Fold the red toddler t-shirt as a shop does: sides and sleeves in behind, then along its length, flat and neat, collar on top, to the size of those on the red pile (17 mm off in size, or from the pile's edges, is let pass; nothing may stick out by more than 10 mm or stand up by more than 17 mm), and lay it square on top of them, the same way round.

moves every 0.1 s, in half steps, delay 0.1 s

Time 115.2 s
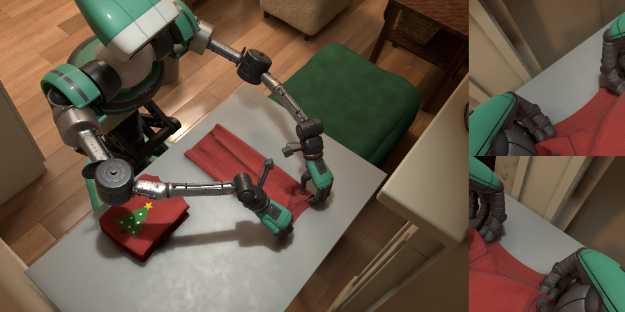C556 R546789391511598518585501447000t516545620i520557623m504558622r487559621l473561609e436734389 L570789414483598488439499579019t515470624i521436625m504437625r488436622l472435609e529753516

R492508505t503520490l500498500 L494510505i500504500m500505500r500505500l500506500
R494508505t503521490i500485495m500495499r500497501l500498500 L494508505t500496500i500504500m500505500r500505500l500506500
R496508504t503521489i500484494m500494498l500497500 L496508504t500496500i500504500m500505500r500505500l500506500
R496510502t503522488m501493498r500497501 L498510504t500496500i500505500m500505500r500505500l501506500
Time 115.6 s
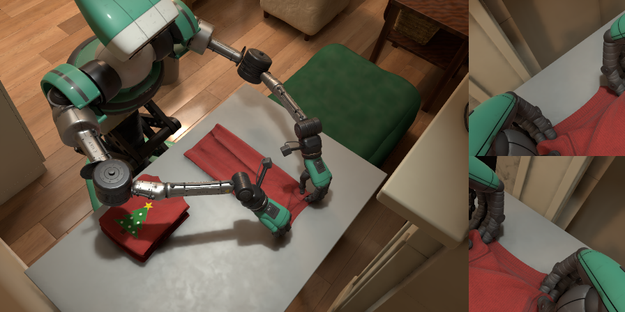C556 R546789392511598518585501447000t516546620i521557624m504557623r487556621l473558609e435734389 L569789415483598488439499579009t515466624i521441625m504442625r488443622l472443610e529753517

Rt503523488i499482493m501493498r500497500l500497500 L498510502t500496500i500505500m500505500r500505500l501506500
R498510500 Lt500495500i500505500m500505500r500505500l500506500
Rm500493498 Lt500495500i500506500m500505500r500505500
Rt504524487i500481492m500492497r500498500l500498500 Lt500494500i500506500m500506500r500506500
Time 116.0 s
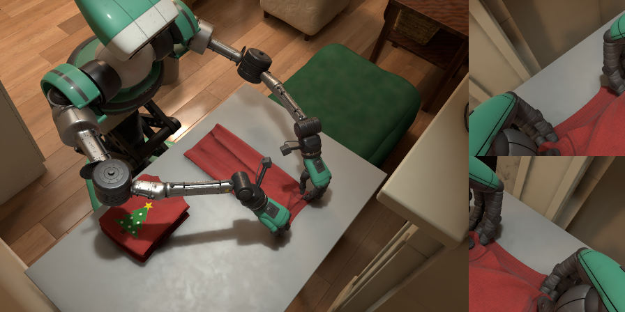C556 R545789392511598518585501447000t516545621i519557625m504555624r488554621l472555609e435734389 L569789415483598487439499579003t515464625i521446626m503447626r487449622l472450610e529754518

Lt500498499i500507498m501504499
Rt504525487 Lt501484495i499510497m501505498
L500510502t503470488i498515494m501509496
R498510500 Lt505458479i497520490m501512494
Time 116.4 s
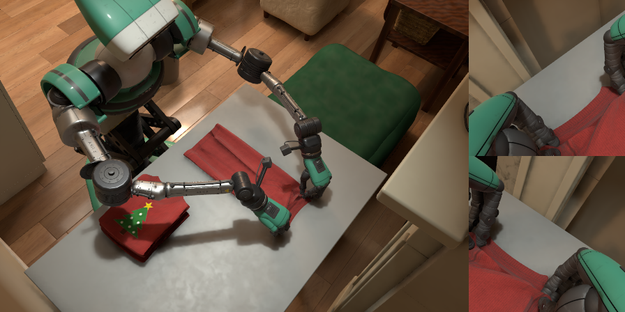C556 R545789392511598518585501447000t514546621i516557625m503555624r488552621l472554609e435734389 L569789415482598488439499579000t515463625i521450626m504449626r487453622l472451610e529754518

Ri504480492
Rt505525486
Rm501492497r500499500l500499500
Rt502525486r500498501 Li496522489
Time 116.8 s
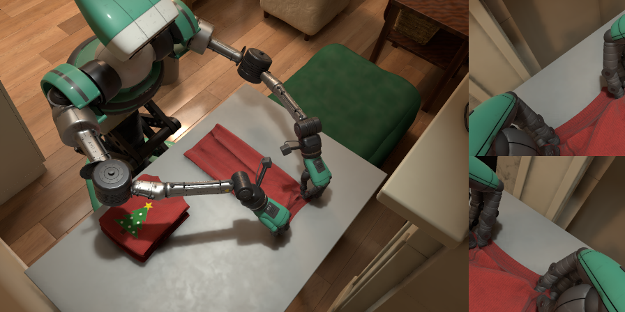C556 R545789392511598518585501447000t518547621i528555625m504554624r488551621l472553609e435734389 L569789415482598488439499579000t516461625i522449626m505449626r487453622l472451610e529754518

hold
Ri492483493l500499500
hold
R498506500i493482492m501492497 L500504500
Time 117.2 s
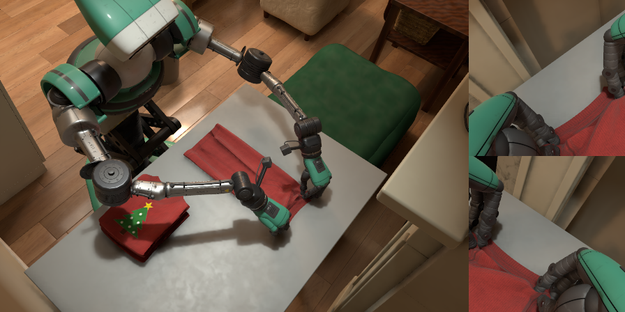C556 R545789392511598518585501447000t516547621i523556626m504554624r488550621l472552609e435734389 L569789415482598488439499579000t516461625i522449626m505449626r487453622l472451610e529754518

R496498500i497480491l500499500 L498496500
R496490500502500502500t504525486i499479490 L496488502
R496482502502500502500r500499500 L496480504
R494474505t503522489i502480492m501493497 L495474507
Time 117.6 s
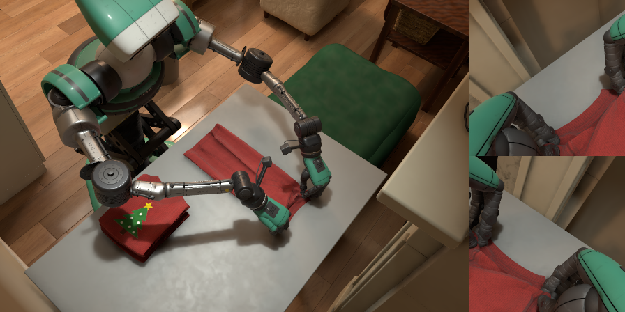C556 R545788393510598519585502447000t519547621i523558626m504553624r488550622l472551609e434733388 L568787416482598488439499579000t516461625i522449626m505449626r487453622l472451610e529753518

R493472507498500498500t499515494i497484494m500495498 L493472507
R491472507t498508497i496488496m500498499 L491474509498500498500
R489474509498500498500i497486496m500497499r500499500l500499500 L491474509498500496500
R489476509498502498500i498486495 L489476509498500496500
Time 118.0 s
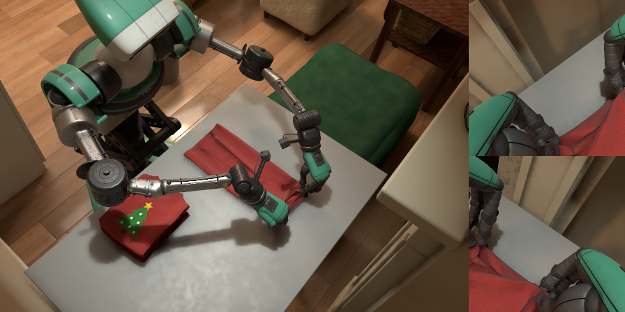C556 R543782394511598518585500447000t517547622i521558627m504552625r488549622l472551609e432731387 L566781418484598487439501579000t516461625i522449626m505449626r487453622l472451610e530752521

R489478511498502496500 L489478509
R489480511t500510496i499486495m500497498 L489480509498500498500
R489482509498500498500 L489482509
R493488507 L493488507
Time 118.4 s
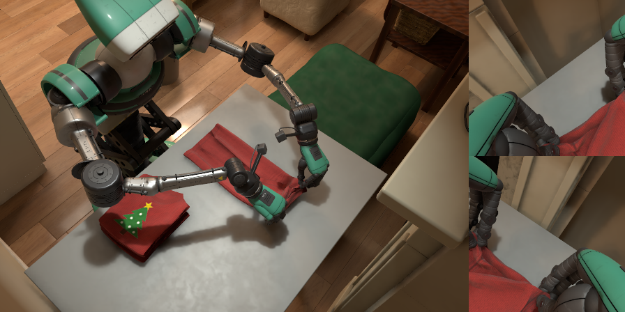C556 R541778396513598516584498447000t517547622i521558627m504552625r488548622l472550609e430729386 L564778419485598485439503579000t516461625i522449626m505449626r487453622l472451610e531752524

R496494504
hold
hold
hold
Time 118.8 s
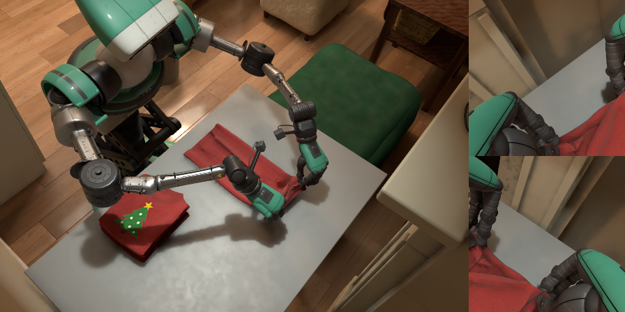C556 R541777396513598516585498447000t517547622i521558627m504552625r488548622l472550609e429729386 L564777419485598485439502579000t516461625i522449626m505449626r487453622l472451610e531752524

hold
L498500502
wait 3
R492488505500500498500 L494488505498498498500
R487476511498500498500 L487476511498498496500
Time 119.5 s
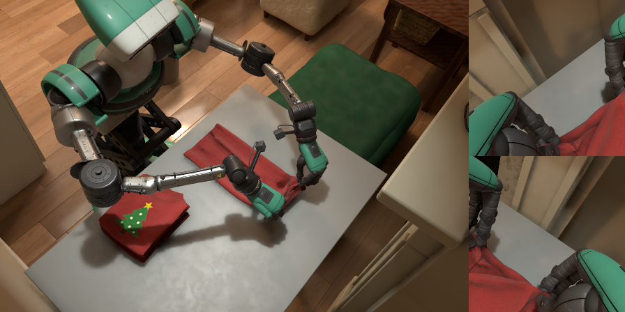C556 R541777396513598516585498447000t517547622i521558627m504552625r488548622l472550609e429729386 L564777420485598485439502579000t516461625i522449626m505449626r487453622l472451610e531752525

R483468514498500496500 L482468516498498496500
R482468516e485480494 L480468518
R480470516498500498500 L480468518498500498500
R478468518496502498500 L478468520498500496500
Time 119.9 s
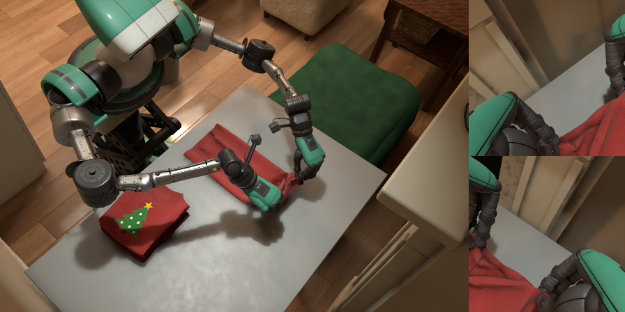C556 R537770400515598515584495447000t517547622i521558627m504552625r488548622l472550609e426725384 L560770423488598483438505578000t516461625i522449626m505449626r487453622l472451610e532751529

R476466521496502496500 L476466523496498496500
R472464523498500496500 L473464525e505488530
R471466525498500496500 L469466527498500496500
R469468527498500496500 L467466528498500496500
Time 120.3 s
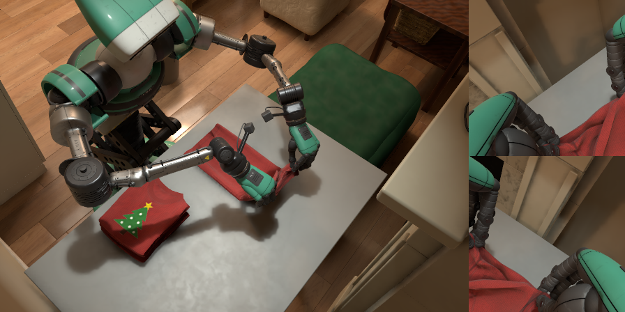C556 R532764403518598512584492446000t517547622i521558627m504552625r488548622l472550609e421722383 L555764427490598481437508577000t516461625i522449626m505449626r487453622l472451610e533749535

R469470527498502496500 L467470528498498496500
R467472528496502498500 L467470530498498496500
R467472530496500498500 L465472530498500496500
R467474530498500496500e482480498 L465474532496500498500
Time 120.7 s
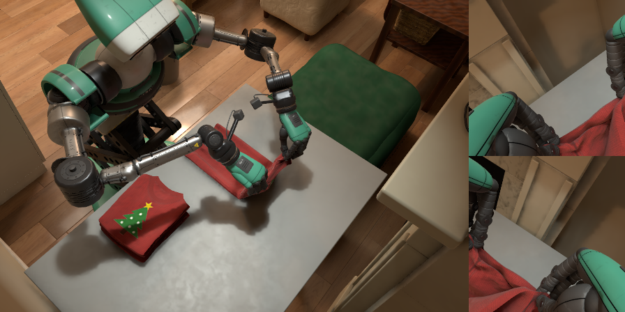C556 R526758409520597509583488445000t517547622i521558627m504552625r488548622l472550609e417720382 L549758433493598479437512577000t516461625i522449626m505449626r487453622l472451610e533749541

R469476527498500496500e482482498 L467476530496500498500
R469480527 L469480527498500498500
R471482527498500498500 L471482525500500496500
R472486523498502498500 L471486525
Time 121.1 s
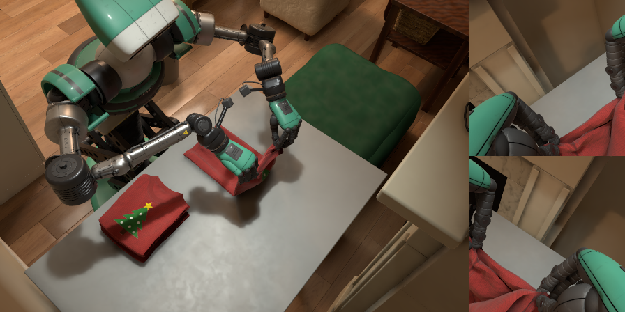C556 R519753415523597508583485446000t517547622i521558627m504552625r488548622l472550609e414717381 L541753440496597476437516576000t516461625i522449626m505449626r487453622l472451610e533748547

R474486523498502498500 L472486523498500498500
R476488521498500498500 L476488523
R485492514 L485492514498500498500
L492496505
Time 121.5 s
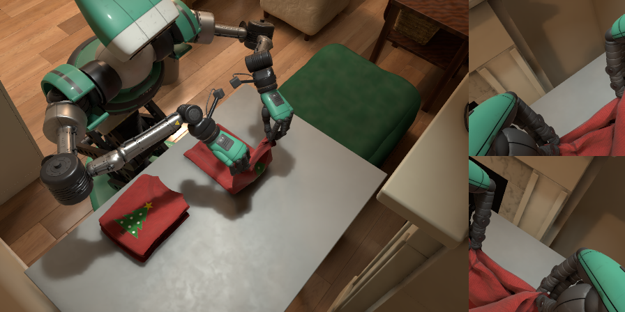C556 R515751419525597506582483445000t517547622i521558627m504552625r488548622l472550609e412717381 L537751444497597475437518576000t516461625i522449626m505449626r487453622l472451610e533747550

hold
R500500500 L500500500
hold
hold
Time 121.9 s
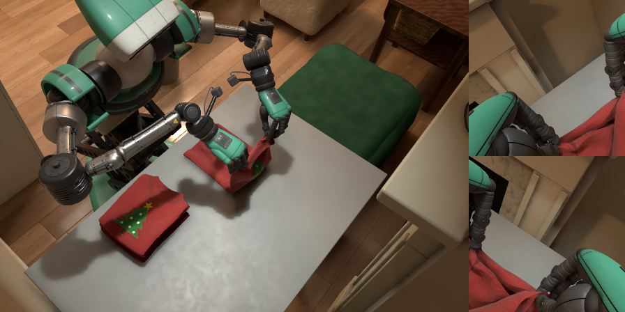C556 R515751419524597506582483445000t517547622i521558627m504552625r488548622l472550609e412717381 L536751444497597475437518576000t516461625i522449626m505449626r487453622l472451610e533747551

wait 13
L500500500
R502500498 L502500500 B499500500
R504500496 L506500497 B497500500
R506498495 L508498495 B496500500
R508498495 L509498493 B494500500
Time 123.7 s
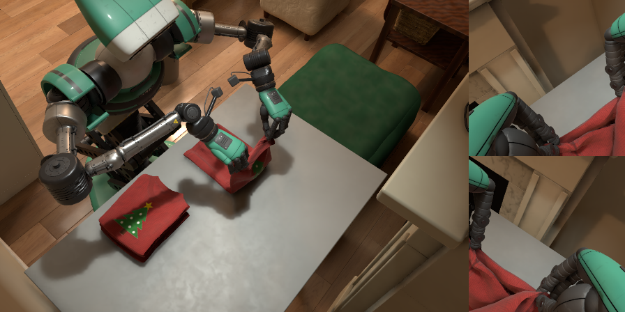C556 R515751419524597506582483445000t517547622i521558627m504552625r488548622l472550609e412717381 L537751443497597475437518576000t516461625i522449626m505449626r487453622l472451610e532747551

R513498491 L511498491 B493500500
R515500488 L513500489 B491500500
R517498488 L515498488 B490500500
R519498486 L519498486 B488500500
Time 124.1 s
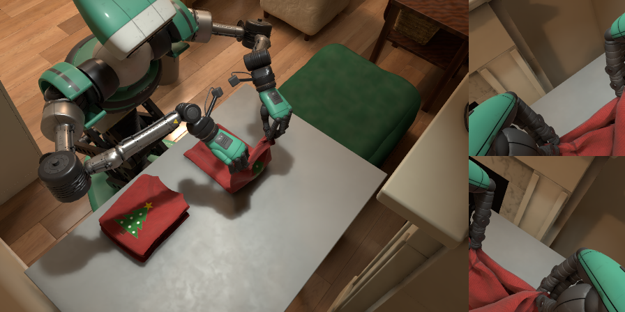C556 R515751419524597506582483445000t517547622i521558627m504552625r488548622l472550609e411717384 L537751443497597475437518576000t516461625i522449626m505449626r487453622l472451610e530747550

R520498484e508496503 L521498486 B487500499
R520498484 L522498484 B486500499
R524498481 L524498481 B486500500
R526500481 L526500481500498500500 B485500500
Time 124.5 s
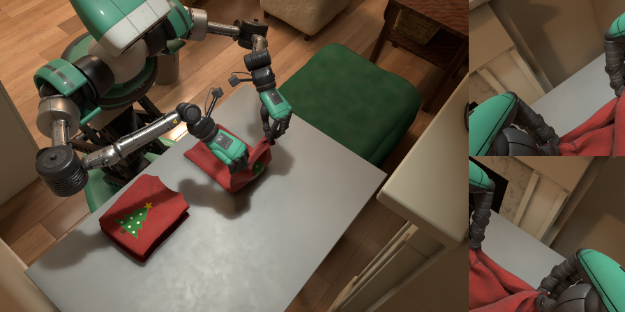C556 R515751419524597506582483445000t517547622i521558627m504552625r488548622l472550609e408717388 L537751443497597475437518576000t516461625i522449626m505449626r487453622l472451610e526747550

R528500479 L526500479 B484500500
R528498479 L528500479 B483500500
R526498479 L528498479e504492481 B482500500
R528498479e517498506 L528498479 B482500499
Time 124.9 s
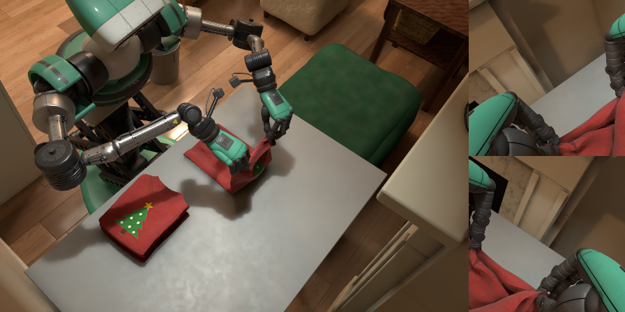C556 R516751418524597506582483445000t517547622i521558627m504552625r488548622l472550609e406718393 L538751443497597475437517575000t516461625i522449626m505449626r487453622l472451610e521747550

R530500477 L528498479 B482500499
R530496477 L528498477 B483500500
R528502477 L530502477 B483500500
R528498479 L530500477 B483500500
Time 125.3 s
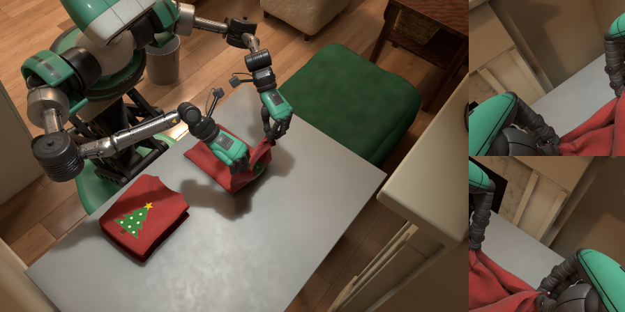C556 R516751418524597506582483445000t517547622i521558627m504552625r488548622l472550609e404718399 L538751442497597475437517576000t516461625i522449626m505449626r487453622l472451610e515746550

R528500479 L528500479 B483500500
R526498479 L526498481 B483500500
R526498481 L526498481 B484500499
R524498481 L524498481 B485500499
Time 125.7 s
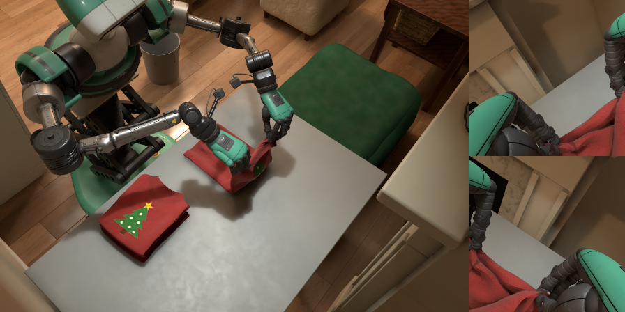C556 R516751418524597506582483445000t517547622i521558627m504552625r488548622l472550609e402719404 L538751442497597475437517576000t516461625i522449626m505449626r487453622l472451610e510745549

R522500484 L522500482 B486500500
R520500484e511496507 L520500484 B487500500
R519498486 L519500486 B489500500
R517496486 L515498488 B490500500
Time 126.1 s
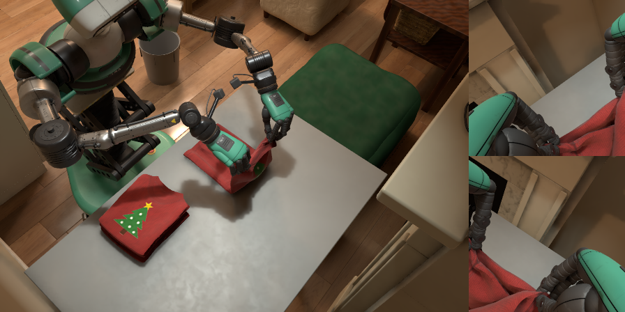C556 R516751417524597506582483445000t517547622i521558627m504552625r488548622l472550609e401718409 L538751442497597475437518576000t516461625i522449626m505449626r487453622l472451610e505744548

R515500488 L515500488 B491500500
R513500491 L513500491 B492500500
R509498493 L509498493 B494500500
R507500493 L506500495 B496500500
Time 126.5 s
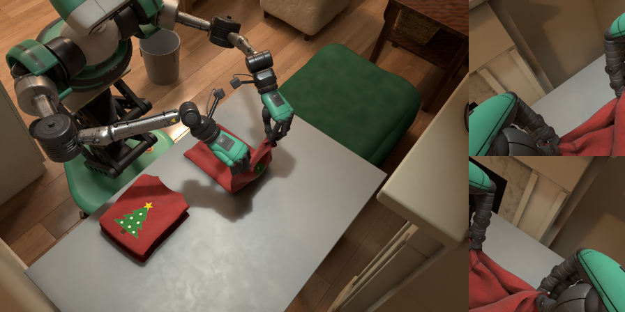C556 R516751417524597506582483445000t517547622i521558627m504552625r488548622l472550609e400719412 L538751442497597475437518576000t516461625i522449626m505449626r487453622l472451610e502743547

L504500498 B497500500
R502500498
hold
hold
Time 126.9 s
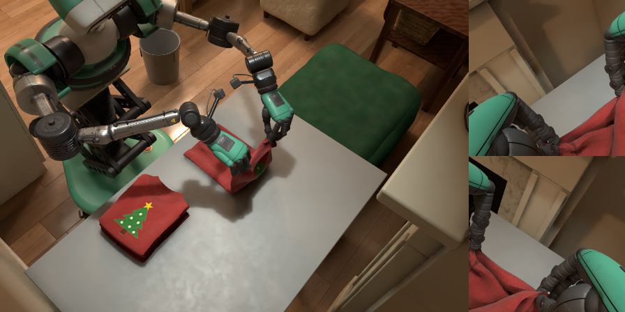C556 R516751417524597506582483445000t517547622i521558627m504552625r488548622l472550609e400719413 L538751442497597475437518576000t516461625i522449626m505449626r487453622l472451610e501743547

hold
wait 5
R489500509 L489500509
R480500518500502498500 L480500520498498498500
R473500525498502496500 L473500527
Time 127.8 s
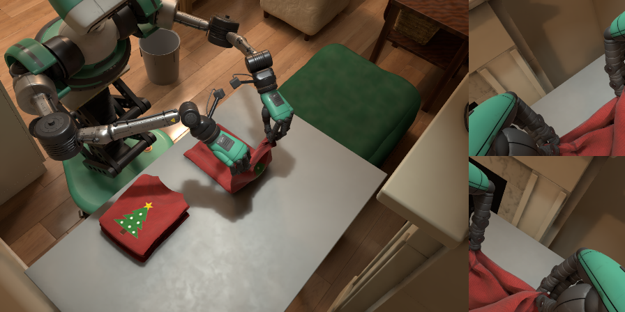C556 R515751418524597506582483445000t517547622i521558627m504552625r488548622l472550609e399719412 L537751443497597475437518575000t516461625i522449626m505449626r487453622l472451610e502744550

R471502527498502496500 L471500529496498498500
R471504527500502496500 L471502529496498500500
R469508527500504496500 L471506529496496500500
R467508530500504496500 L467508532498496498500
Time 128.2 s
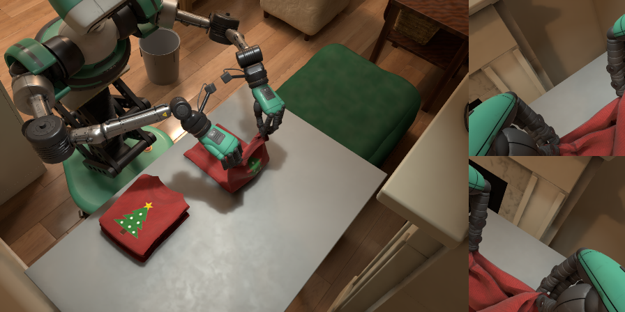C556 R508752424528596504580479443000t517547622i521558627m504552625r488548622l472550609e394719410 L530752449499596472435521573000t516461625i522449626m505449626r487453622l472451610e502747557

R467510532498504496500e481498492 L465508532498498498500
R465512532498504496500e479496492 L465510532496498498500
R465514532498502496500 L465512532496496498500
R467518530500504496500 L467518532496496498500
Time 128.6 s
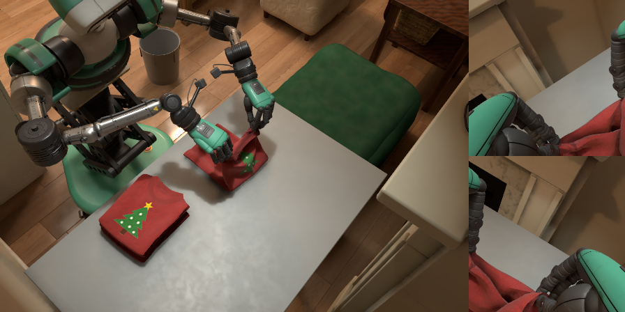C556 R503754430531595502578476442000t517547622i521558627m504552625r488548622l472550609e390719408 L524754455501595469434524571000t516461625i522449626m505449626r487453622l472451610e501750566

R469522527500504496500 L467522530496496498500
R473526525 L471524527
R474526523498502498500 L472526523498498498500
R476526523498502498500 L476526521498498498500
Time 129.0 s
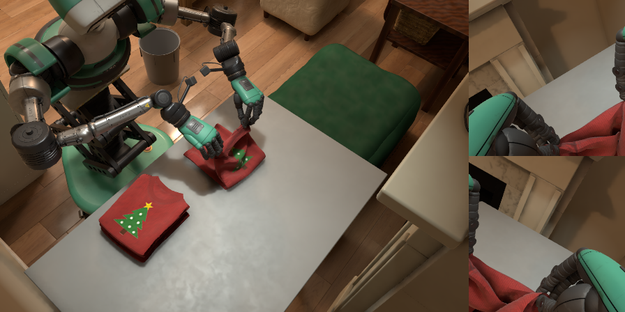C556 R496760436534594500576473440000t517547622i521558627m504552625r488548622l472550609e387722406 L517759461503594466433527569000t516461625i522449626m505449626r487453622l472451610e500753574

R478526520500504496500 L478528520498498498500e493504533
R480524518e494506497 L480526518498498500500
R481522514500502498500 L481524514498498500500
R489514509 L487514509498498500500
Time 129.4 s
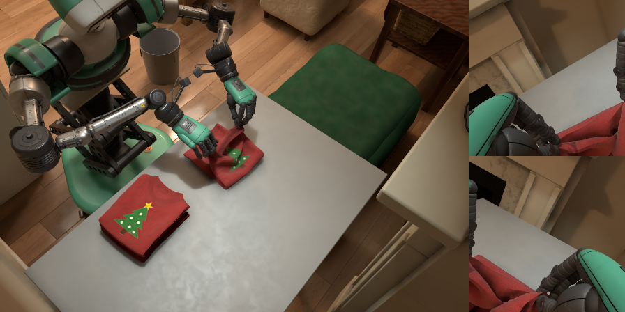C556 R492764439535594499574472439000t517546622i521558627m504552625r488548622l472550609e386724406 L514764464504594465432528567000t516461625i522449626m505449626r487453622l472451610e498754580

hold
hold
hold
hold
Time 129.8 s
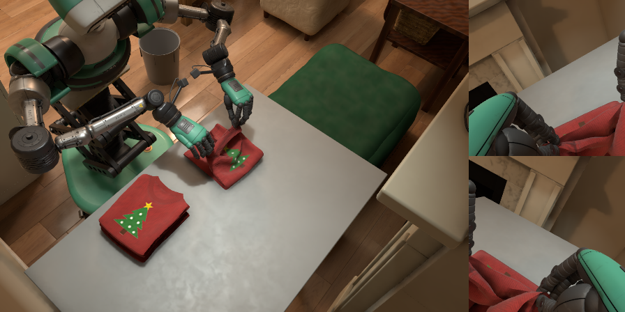C556 R492766440536593499574471439000t517546622i521558627m504552625r488548622l472550609e386724406 L513766465504593464431529567000t516461625i522449626m505449626r487453622l472451610e498754581

hold
L502500500
hold
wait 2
R508488495 L508488495
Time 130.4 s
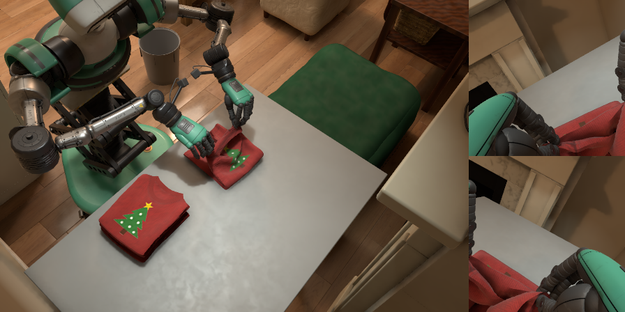C556 R492766440536593499574471439000t517546622i521558627m504552625r488548622l472550609e386724406 L513766465504593464431529567000t516461625i522449626m505449626r487453622l472451610e498754580

R515478488 L515478488
R521474486 L521472486500502500500
R521474486500498500500 L523474486502502500500
R523474486500498502500 L525474489502502500500
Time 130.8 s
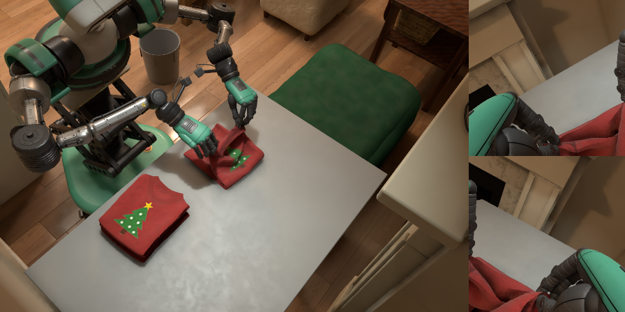C556 R495761437535594499574472439000t517546622i521558627m504552625r488548622l472550609e387723406 L517761462504594465432528568000t516461625i522449626m505449626r487453622l472451610e499753577

R525476487 L525476491
R527484489502498502500 L525482493500502502500
R527490491e515492506 L526488497
R530496495e521492510 L525494503
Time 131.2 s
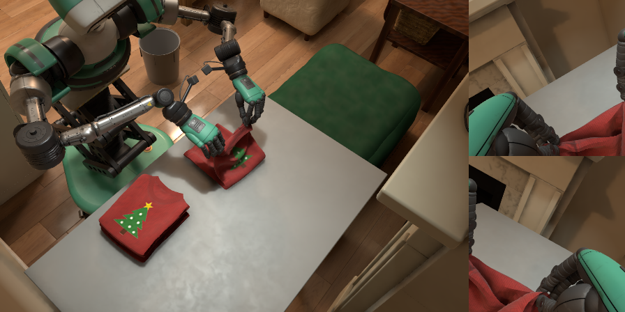C556 R501758435534594501575473440000t517546622i521558627m504552625r488548622l472550609e390721408 L522757461503594466433527569000t516461625i522449626m505449626r487453622l472451610e500752574

R530498503 L523498508
R533500509 L526500515
R534502512 L528502521502500500500
R534504516 L529504525
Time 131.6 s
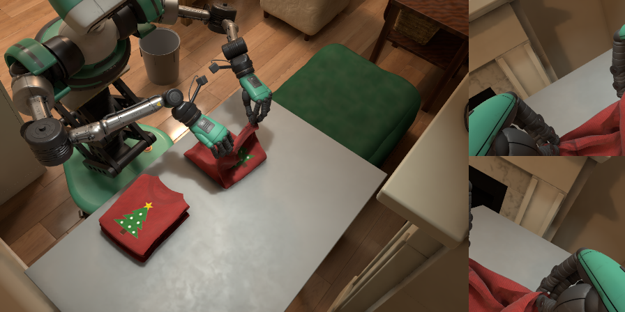C556 R507758436534594501575474440000t517546622i521558627m504552625r488548622l472550609e396721410 L527758464503594466433527569000t516461625i522449626m505449626r487453622l472451610e500751576

R532506517 L525506524
R528508519 L523510526
R524508520 L521510524
R515506512 L514506517
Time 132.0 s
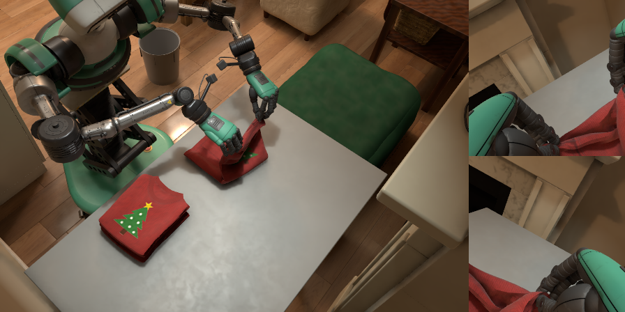C556 R513760440534594501575473440000t517546622i521558627m504552625r488548622l472550609e402722414 L532760468503594466433526569000t516461625i522449626m505449626r487453622l472451610e499751580

R506502503
hold
hold
hold
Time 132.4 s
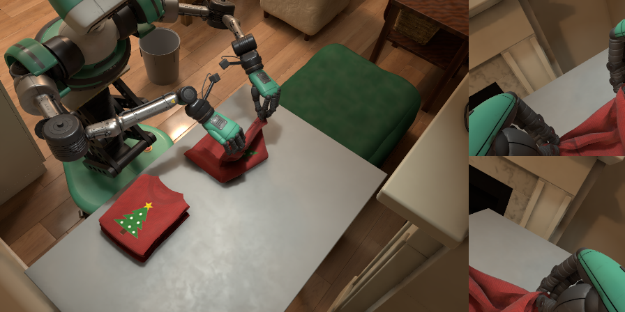C556 R514760440534594501575473440000t517546622i521558627m504552625r488548622l472550609e403722414 L533760469503594466433526569000t516461625i522449626m505449626r487453622l472451610e499751581

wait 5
R496506496 L496506496
R491514495 L493514495
R489520493e489502493 L491518491
R487520493 L491518491498500498500
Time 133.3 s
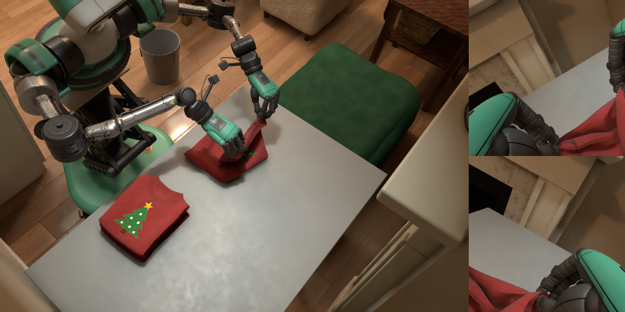C556 R513762440534594501575473440000t517546622i521558627m504552625r488548622l472550609e402723413 L532762468503594466433526569000t516461625i522449626m505449626r487453622l472451610e499752581

R485518492498500498500 L487518491
R483518492 L487520493
R483518492 L485518492
R481518494 L485518492
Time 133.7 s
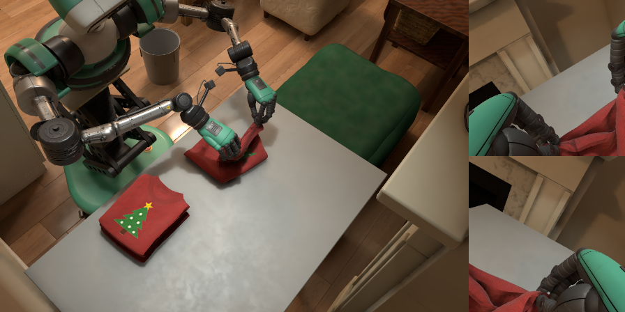C556 R510766438535594500575472440000t517546622i521558627m504552625r488548622l472550609e399725411 L530766467503594465433528569000t516461625i522449626m505449626r487453622l472451610e498754581

R479518494 L483518492498498498500e498504500
R475516495498500498500 L479516490e498504502
R471514493 L475514493498500498500
R468514497498500498500 L471516493500500498500
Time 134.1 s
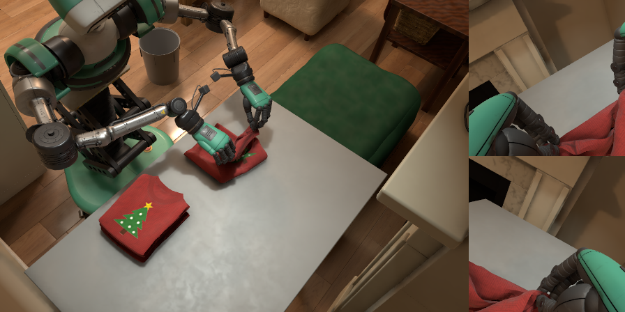C556 R506769437536593499575471440000t517546622i521558627m504552625r488548622l472550609e395726409 L526769465504593464432529568000t516461625i522449626m505449626r487453622l472451610e498755581

R466514500 L469514495498500498500
R464514502498502498500 L468514497498500498500
R466512506 L470512501498500498500
R471512509 L472512503498498498500
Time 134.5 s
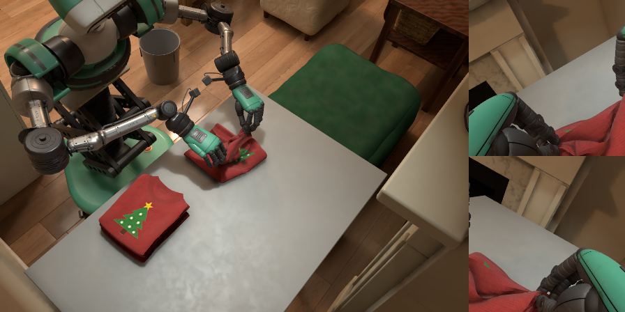C556 R499772436537593498574469440000t517546622i521558627m504552625r488548622l472550609e390728407 L520772464505593463433531568000t516461625i522449626m505449626r487453622l472451610e497757581

R473512509498500498500e483500494 L475512507
R475512509 L477514507500500498500
R477510511 L479512508500500496500
R477512511 L479512508
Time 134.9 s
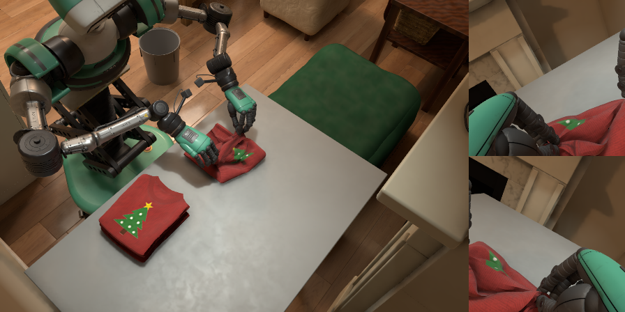C556 R494775438538592497573467440000t517546622i521558627m504552625r488548622l472550609e387729406 L515775465507592462433532567000t516461625i522449626m505449626r487453622l472451610e495758584

R479510512498500498500 L479510510498500498500
R479508512 L481510510
R481508512498502498500 L483508512
R483508510 L485506510
